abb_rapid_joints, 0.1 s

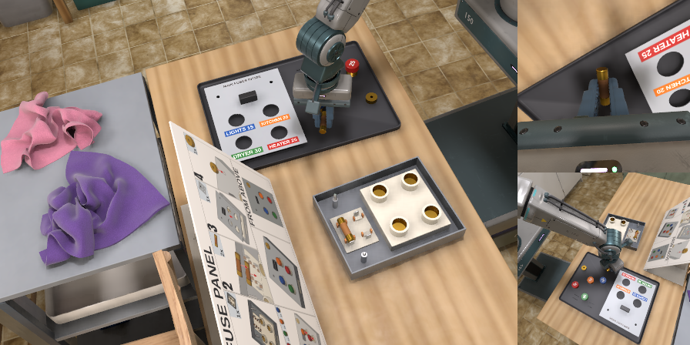R joints 2 43 16 92 -14 47 -41, 615 88 50, 0 1 -100, 87 -49 -1, 13. Torso joints 480. Camera 906 787 999, -10 -55 -83, -93 34 -11
MoveAbsJ [1.9,43.0,15.7,91.6,-13.9,47.4,-41.5], vmax, fine, tool0;
g_MoveTo 13.1;
Set_torso [480.0];

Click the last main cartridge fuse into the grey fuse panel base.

MoveAbsJ [0.5,41.0,17.5,89.0,-14.0,52.3,-43.7], vmax, fine, tool0;
g_MoveTo 0.1;
